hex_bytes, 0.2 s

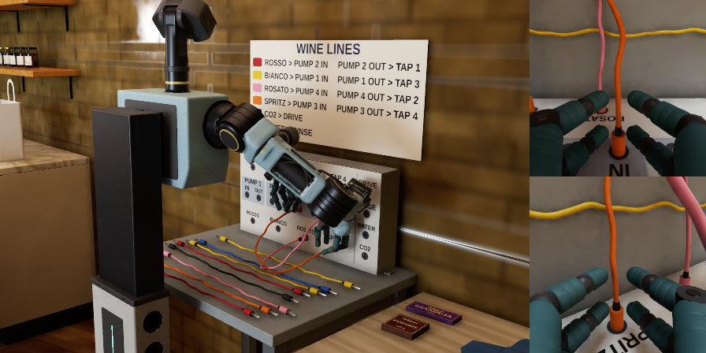R 190 593 1770, -33 85 42, -56 -53 63, 16, tips 18 -16 131, 19 16 131, -19 16 131, -19 -16 131. L 74 502 1894, 2 100 2, -67 0 74, 15, tips 19 16 131, 19 -15 131, -19 -16 131, -19 16 131. Base. Camera 663, 0 21 98, 100 -1 0

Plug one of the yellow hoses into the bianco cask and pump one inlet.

9588456538A5816845DC98008008008007F47FD8007EF7FA8008008009708426FD7F882B7A4DAA80080080080080080080080D8048008008007FA8007FF
